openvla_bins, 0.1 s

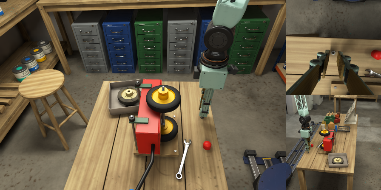R 256 60 838, 6 73 68, -19 68 -71, 23. Base. Camera 1453, -7 -73 -69

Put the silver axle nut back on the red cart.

128 128 128 128 128 128 34 128 128 128
